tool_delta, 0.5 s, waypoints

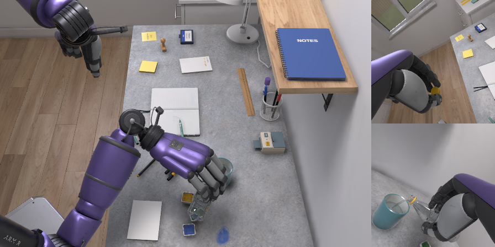R 70 1134 700, 38 89 -24, 80 -45 -38, 49, tips 28 43 217, 36 119 219, 7 118 219, -22 116 213, -48 116 191. L -332 918 1056, 0 100 0, 30 0 -95, 19, tips 26 -59 217, 41 -105 219, 10 -105 219, -18 -75 98, -39 -73 89. Camera 1995, -1 76 65, 100 1 0

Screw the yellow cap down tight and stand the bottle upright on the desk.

R500499501501503501485t501533491i500482495m500490497r501497499l500500500 L500500500500500500485t502476492i497514495m500512494r500500500l501500500
